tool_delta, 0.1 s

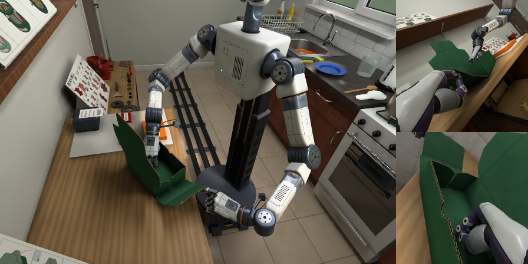R -156 788 708, -1 100 -10, -5 -10 -99, 0, tips 14 48 116, 24 45 124, 4 48 123, -12 51 122, -28 53 109. L 74 777 509, -63 71 31, 64 70 -32, 0, tips 33 -78 94, 28 -108 122, 5 -40 64, -10 -37 59, -22 -38 54. Base. Camera 1654, 3 64 77, 100 -5 0

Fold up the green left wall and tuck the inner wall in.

R500497506501501500500t496493502i502506502m500501501l500500500 L496455497499512512500t500500501i499497500m500501500r500500500l499501500 B500500500
